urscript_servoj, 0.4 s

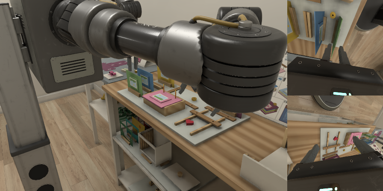R joints 50 81 -47 129 -69 16 117, 365 -353 192, 7 53 -85, -38 80 47, 110. L joints 109 17 -120 122 -69 3 100, 436 181 160, 2 14 -99, -100 0 -2, 24. Torso joints 787. Base. Camera -115 -812 512, 47 78 -41, 84 -54 -5
servoj([0.8670, 1.4204, -0.8261, 2.2477, -1.2124, 0.2875, 2.0451]) # right
rq_move(0) # right
servoj([1.8961, 0.3033, -2.0928, 2.1249, -1.1994, 0.0557, 1.7491]) # left
rq_move(200) # left
set_torso([0.787])
set_base([0.000, 0.000, 0.0000])

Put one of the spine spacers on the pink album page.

servoj([1.2022, 1.2102, -1.1501, 2.2802, -1.2143, 0.2645, 1.9295]) # right
set_base([0.000, 0.000, 0.0004])
